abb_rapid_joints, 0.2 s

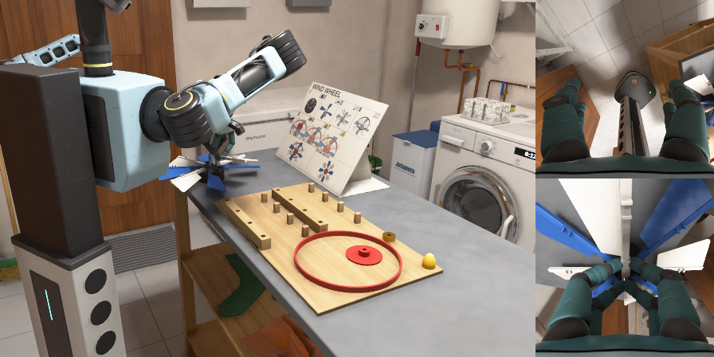R joints 118 22 -122 104 -65 53 77, 443 -10 97, 4 23 -97, -99 15 0, 5, tips 18 -9 130, 19 12 131, -19 5 130, -19 -4 130. L joints 150 93 -125 119 -80 113 -26, 349 402 216, 0 0 -100, 57 -82 0, 112, tips 19 66 131, 19 -66 131, -19 -66 131, -19 66 131. Torso joints 688. Base. Camera -609 -862 553, 78 50 -37, 54 -84 0
T_ROB_R: MoveAbsJ [117.8,22.3,-121.5,104.0,-64.9,52.6,76.9], vmax, fine, tool0;
T_ROB_R: g_MoveTo 4.8;
T_ROB_R: Set_thumb [17.9,-9.1,129.6];
T_ROB_R: Set_index [18.6,11.9,131.1];
T_ROB_R: Set_middle [-18.6,4.9,129.7];
T_ROB_R: Set_ring [-18.6,-4.3,130.3];
T_ROB_L: MoveAbsJ [149.6,92.9,-125.0,119.0,-80.0,112.6,-26.2], vmax, fine, tool0;
T_ROB_L: g_MoveTo 111.7;
T_ROB_L: Set_thumb [18.6,66.1,131.1];
T_ROB_L: Set_index [18.6,-66.1,131.0];
T_ROB_L: Set_middle [-18.6,-66.1,131.0];
T_ROB_L: Set_ring [-18.6,66.1,131.0];
Set_torso [688.2];
Set_base [0.0,0.0,0.0];

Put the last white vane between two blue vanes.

T_ROB_R: MoveAbsJ [117.2,22.3,-121.3,103.2,-64.2,53.1,76.1], vmax, fine, tool0;
T_ROB_R: g_MoveTo 0.0;
T_ROB_R: Set_thumb [18.3,15.3,114.5];
T_ROB_R: Set_index [18.6,-28.1,100.2];
T_ROB_R: Set_middle [-18.6,-29.7,101.0];
T_ROB_R: Set_ring [-18.6,31.7,100.3];
Set_base [0.0,0.1,0.0];
